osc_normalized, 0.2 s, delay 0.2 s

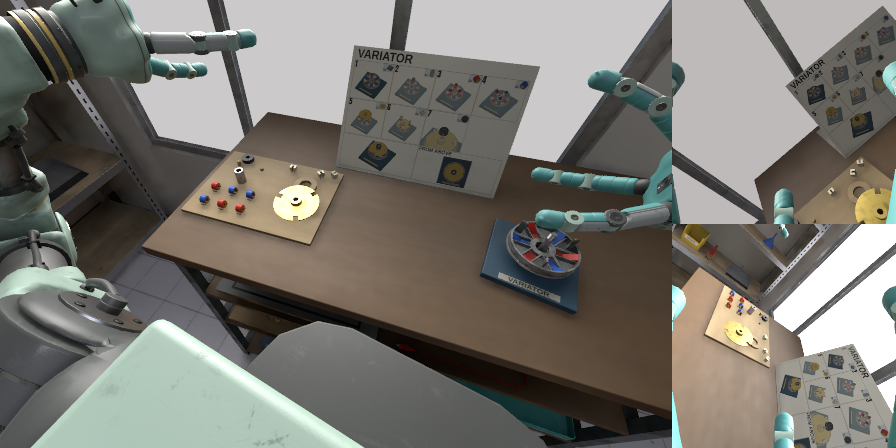R 449 -64 323, 1 100 -7, 97 1 23, 142, tips 0 -82 147, 71 41 147, -71 41 147. L 398 390 413, 98 -20 -7, -21 -98 -5, 142, tips 0 82 147, 71 -41 147, -71 -41 147. Base. Head 28 49. Camera 93 36 527, 57 31 -76, 47 -88 0

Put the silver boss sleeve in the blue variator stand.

[0.000, 0.005, 0.000, 0.000, 0.000, 0.000, -1.00, 0.000, 0.000, 0.000, 0.000, 0.000, 0.000, 0.000, 0.000, 0.000, -0.001, 0.007, -0.002, 0.000, 0.000, 0.000, -1.00, 0.000, 0.000, 0.000, 0.000, 0.000, 0.000, 0.000, 0.000, 0.000, 0.035, 0.349, 0.069, 0.000, 0.000]
